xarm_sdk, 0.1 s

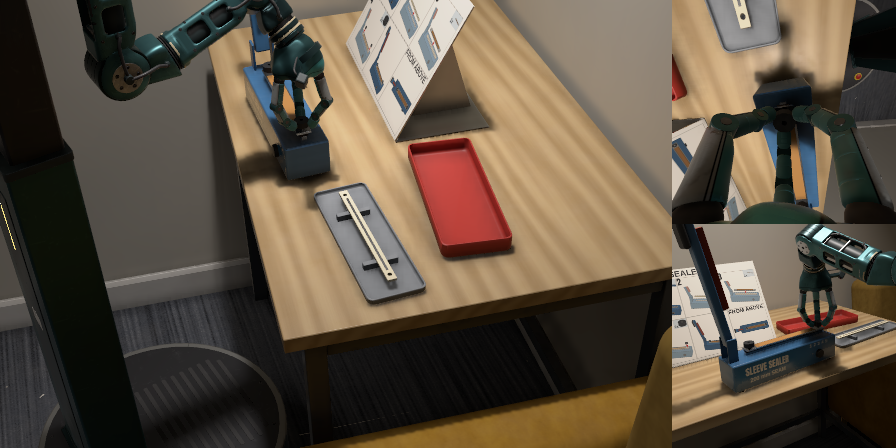R 359 -72 114, -2 -5 -100, -58 81 -2, 24, tips 0 -20 153, 18 10 153, -17 10 153. Base. Camera -358 -1425 1056, 39 69 -61, 85 -53 -5
arm.set_servo_cartesian([359.1, -72.4, 113.6, -178.6, -2.7, -144.3])
arm.set_gripper_position(136)
arm.move_thumb(0.0, -19.8, 152.7)
arm.move_index(17.7, 10.2, 152.9)
arm.move_middle(-17.4, 10.1, 153.1)
base.move(0.0, 0.0, 0.0)

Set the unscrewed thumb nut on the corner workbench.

arm.set_servo_cartesian([359.1, -72.4, 114.5, -178.6, -2.7, -144.3])
arm.set_gripper_position(43)
arm.move_thumb(0.0, -9.7, 148.2)
arm.move_index(3.3, 1.6, 145.4)
arm.move_middle(-3.0, 1.4, 145.5)
base.move(0.2, 0.0, 0.0)
